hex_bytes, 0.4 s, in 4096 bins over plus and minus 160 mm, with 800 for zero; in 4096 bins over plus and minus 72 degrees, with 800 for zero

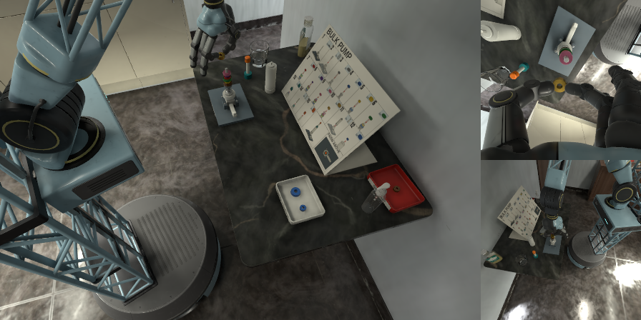R -93 597 834, 0 100 1, -78 1 -62, 17, tips 0 -23 158, 30 95 176, 0 17 160, -30 95 176. Camera 1551, -3 83 55, 100 4 0

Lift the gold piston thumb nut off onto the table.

63D7D29D08117DEBC5FC1800800800800800800800800800800800800
